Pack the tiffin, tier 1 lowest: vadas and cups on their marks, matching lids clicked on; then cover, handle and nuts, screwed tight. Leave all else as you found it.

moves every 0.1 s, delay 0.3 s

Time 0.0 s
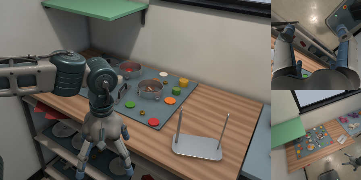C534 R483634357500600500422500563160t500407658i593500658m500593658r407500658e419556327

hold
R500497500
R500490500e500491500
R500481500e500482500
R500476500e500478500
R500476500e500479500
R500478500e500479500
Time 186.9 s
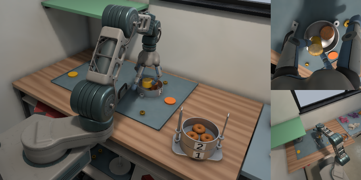C534 R520647487500600500582500443046t500468658i620500642m500533658r380500642e491557426

R500528499
R500523499501500499500e504509503
R500513499
hold
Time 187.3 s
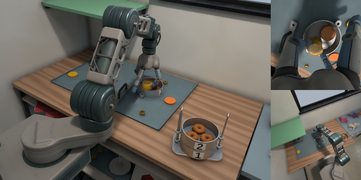C534 R520651487500600500582500443046t500468658i620500642m500533658r380500642e492559427

hold
hold
Rt500502500m500497499
Rt500501500m500499500
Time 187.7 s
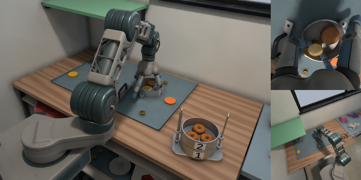C534 R520658487501600501582500443046t500468658i620500642m500533658r380500642e493561427

Rt500499500m500501500
Rt500497500m500503500
Rt500496500m500504500
hold
Rt500497500m500504500
R500501500t500497500m500504500
Rm500505501
Rt500497500m500505501
R500499500m500506501
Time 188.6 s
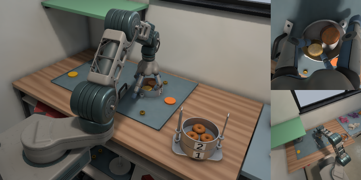C534 R520658487501600501582500443051t500465658i620500642m500535658r380500642e493561427

R500491500t500496501m500506501
R500481500
R502474500500501500500t500500501i501500499m500501500r499500499
R504474498499502501500t500502500i503500498m500498500r497500498
R510480494499507501500i503500497m500497499r497500497
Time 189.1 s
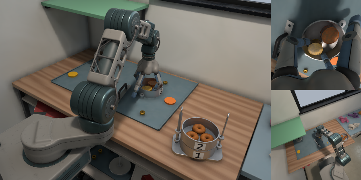C534 R520656487501600501582500443059t500462658i620500642m500540658r380500642e493560427

R518489489500513501500i503500497r497500497
R528497483500520501500m500498500
R536503479499525502500
R539509478499527502500i501500499m500499500r499500499
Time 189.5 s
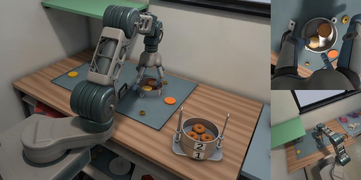C534 R523646485500600500578500438057t500463658i622500640m500539658r378500640e492557424

R538512479499526502500
R531516482499523501500
R525519485498519500500
R516522490499513500500e513513500
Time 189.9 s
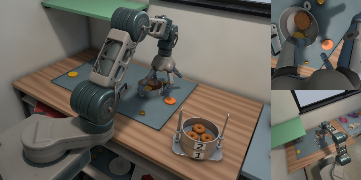C534 R538648476497600500550501414055t500463658i624500639m500537658r377500639e499558421

R509522495499507500500
R504514498500503500500
R500505501
hold
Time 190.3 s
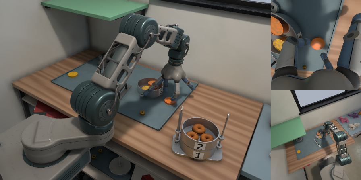C534 R547657470495600499528500404055t500463658i624500638m500537657r376500638e506563420

R500500499
R500501500t500495500m500505500
R500507500
R500512499
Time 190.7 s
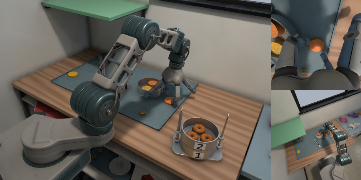C534 R547659469495600499526500403055t500463658i624500638m500537657r376500638e507565420

R500510499
hold
hold
Rt500506500m500495500
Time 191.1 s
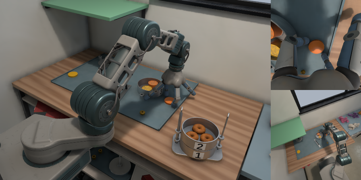C534 R547663469495600499526500403064t500458658i624500638m500541657r376500638e508566421

hold
Rt500506500m500495500
Rt500505500m500495500
Rt500502499m500498499
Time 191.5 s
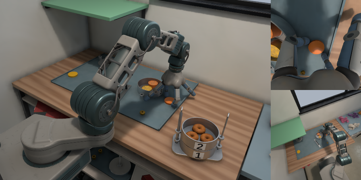C534 R547663469495600499526500403059t500461658i624500638m500539657r376500638e508566421

Rt500503499i498500501m500497499r501500501
R500499501t500503499i497500502m500496499r503500502
R500491501i496500504r503500503
R498482502500498500500i496500503r504500503
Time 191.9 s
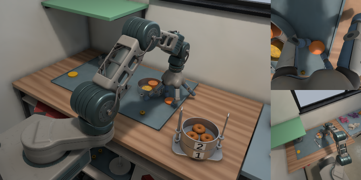C534 R547663469495600499526500403052t500465658i624500638m500536657r376500638e508566421

R494475508500493500500i496500504r505500504
R489473517500488500500i496500503m500496499r504500503
R483474526500482500500
R478476532500477500500
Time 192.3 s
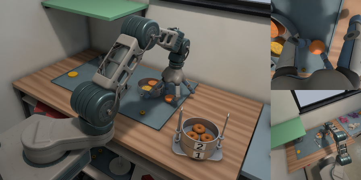C534 R547658470496600499528500404051t500466657i619500642m500536657r380500642e507564420

R475479536500473500500
R474483538499472500500
R475489535499474500500
R478494531500478500500
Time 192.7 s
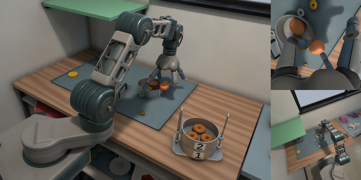C534 R539647482496600498555501416051t500466657i616500645m500536657r383500644e502563425

R484502522500484500500
R490507515500489500500
R495506508500494500500
R499502502
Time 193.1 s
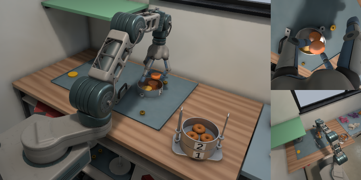C534 R531643495497600496579500439051t500466657i616500645m500536657r383500644e497566436

hold
hold
R499513500e502505499
R499525499e504509500
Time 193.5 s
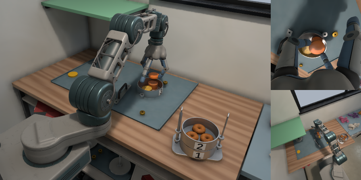C534 R528645499498600496585500448051t500466657i616500645m500536657r383500644e496568439

R500527499
R500522500
R499513500
hold
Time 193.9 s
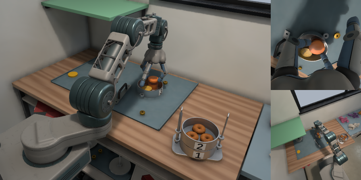C534 R528652499498600496585500448051t500466657i616500645m500536657r383500644e497570439

hold
hold
Rt500501500m500497499r501500501
Rm500499500r501500500
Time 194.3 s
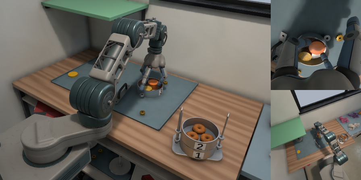C534 R528656499498600496585500448051t500466657i616500645m500536657r383500644e497572440

Rt500499500m500501500r499500500
Rt500497500m500504500r499500499
Rt500496500m500504500
Rr501500500
Rt500497500i504500497m500501500r497500498
Ri506500495r495500496
R500499500i506500495r494500495
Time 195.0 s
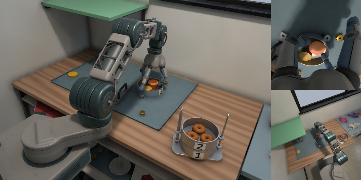C534 R528656499498600496585500448057t500463658i616500645m500539658r382500644e497572440

R500495500i505500496
R500491500501500500500
R501491501503500499500
R502493501504500498500r499500499
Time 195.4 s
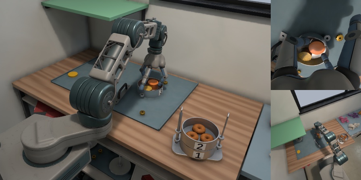C534 R528656499497600496585500448061t500460658i621500640m500540658r378500640e497571440

R501496501503500498500
hold
hold
R501500500
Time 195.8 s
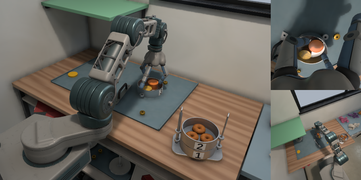C534 R528652499500600500585500448061t500460658i624500638m500540658r377500639e497569438

hold
hold
Rt500513500m500488500
hold
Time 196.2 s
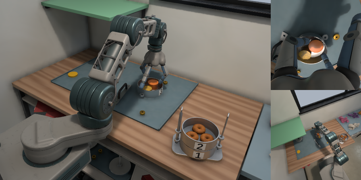C534 R528652499500600500585500448061t500460658i624500638m500540658r376500639e496569437

Rt500513500m500487500
Rt500504498m500495498
Rt500510496i498500502m500486494r502500502
Rt500504499i499500500m500494498r500500499
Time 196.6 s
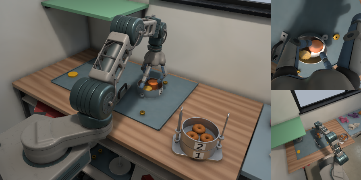C534 R528652499500600500585500448040t500472658i624500638m500530658r376500639e496569437

Rt500509497i498500502m500486495r502500502
Rt500513494i495500504m500481490r505500504
Rt500499501i501500499m500502502r499500499
Rt500490505m500512507
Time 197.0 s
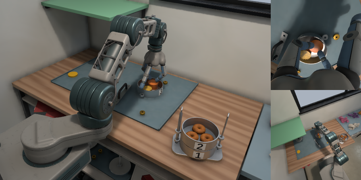C534 R528652499500600500585500448022t500480655i623500639m500520654r377500639e496569437

R500501500m500515508
R500503500i502500498
R500506500
R500508500
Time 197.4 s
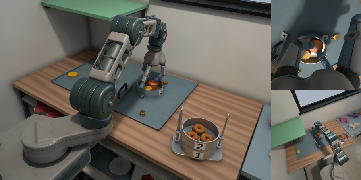C534 R528653499500600500585500448021t500479657i623500639m500519656r377500639e496569437

R500510500
R501513500
R501515500m500501501
R501516500
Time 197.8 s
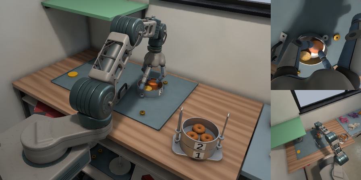C534 R528654500500600501585500448028t500476657i624500638m500523657r377500639e497569438

hold
hold
R500512500t500502499i499500501m500497499
R500506500t500506498i495500504m500491497r504500504
R500500500t500510496i493500506m500485494r507500506
